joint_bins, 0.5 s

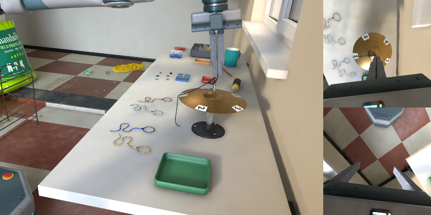R joints 95 8 -76 68 -91 106 -120, 692 -4 958, 0 0 -100, 0 100 0, 128. L joints 100 59 -88 45 82 -92 -57, 666 731 931, 13 10 -99, 66 73 17, 2. Torso joints 565. Camera 1218 159 1153, -75 53 -40, 55 83 6

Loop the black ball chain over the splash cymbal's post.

128 128 128 128 128 128 128 255 124 117 129 105 128 133 116 0 128
